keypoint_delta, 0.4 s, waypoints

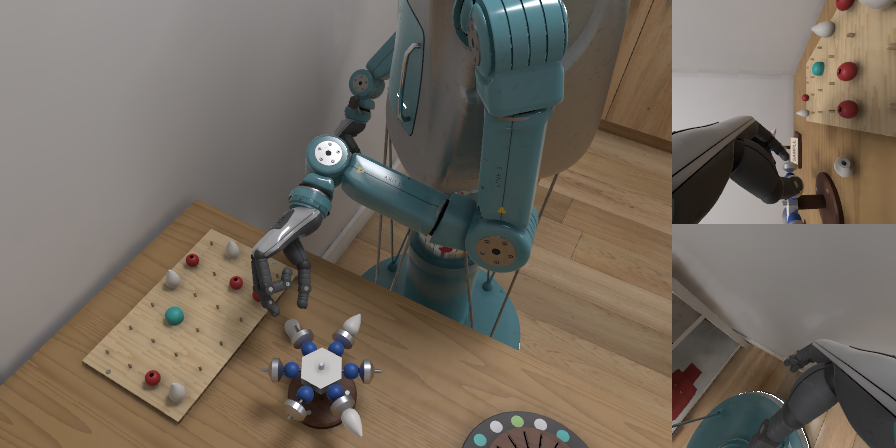R 29 1036 1093, 24 61 -75, -81 56 20, 96, tips 15 -12 123, 21 106 124, 4 106 125. L -69 750 523, 20 65 -73, 84 28 47, 16, tips 15 -25 124, 16 -69 125, 6 -43 74. Base. Camera 1598, 0 74 67, 100 0 0

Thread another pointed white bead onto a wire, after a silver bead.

R500500500 L517475468467557575471569581t500500500i500500500m500500500 B500500500
